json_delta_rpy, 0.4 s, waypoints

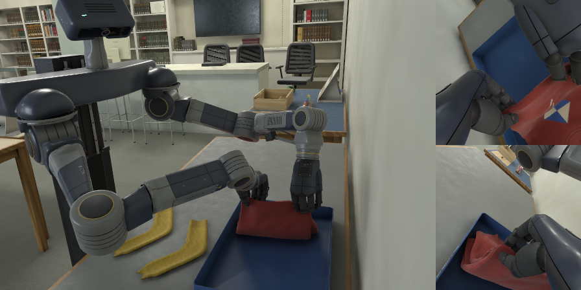R 446 98 131, -5 26 -96, -18 95 27, 0, tips 17 42 123, 20 60 127, 3 55 126, -13 49 122, -28 50 109. L 586 124 132, -5 27 -96, -18 95 27, 2, tips 14 -33 124, 21 -50 125, 3 -51 126, -13 -47 121, -28 -49 109. Base. Camera 816 -683 599, -48 82 -32, 87 49 -5

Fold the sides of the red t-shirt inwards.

{"right": {"position": {"x": -5.9, "y": 23.0, "z": 49.4}, "rotation": {"roll": -3.7, "pitch": -0.5, "yaw": 0.1}, "thumb": {"thumb_x": 2.1, "thumb_y": 27.9, "thumb_z": -14.6}, "index": {"index_x": -0.6, "index_y": -24.1, "index_z": -10.1}, "middle": {"middle_x": 1.0, "middle_y": -10.4, "middle_z": -5.1}, "ring": {"ring_x": 0.3, "ring_y": -1.2, "ring_z": -0.5}, "little": {"little_x": 0.2, "little_y": 0.9, "little_z": 0.0}}, "left": {"position": {"x": -4.8, "y": 23.0, "z": 48.9}, "rotation": {"roll": -3.9, "pitch": -0.8, "yaw": 0.0}, "grip": 0.00, "thumb": {"thumb_x": 4.8, "thumb_y": -35.3, "thumb_z": -16.2}, "index": {"index_x": -1.8, "index_y": 19.5, "index_z": -9.7}, "middle": {"middle_x": 2.4, "middle_y": 11.0, "middle_z": -5.7}, "ring": {"ring_x": 0.1, "ring_y": -1.2, "ring_z": 0.1}, "little": {"little_x": 0.1, "little_y": -0.7, "little_z": 0.0}}, "base": {"forward": 0.0, "left": -0.1, "turn_left": 0.0}}
